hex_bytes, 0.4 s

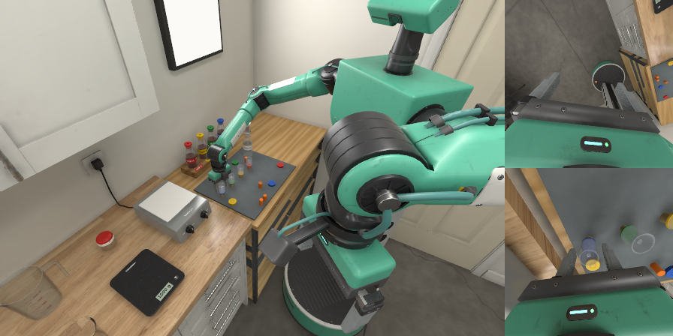R -162 861 895, 0 100 0, 64 0 77, 51. L 101 343 171, 0 100 0, -30 0 95, 110. Base. Camera 932, -1 64 77, 100 1 0

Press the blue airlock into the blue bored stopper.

8007FF80080A805812FFF800800800800800800000800800800
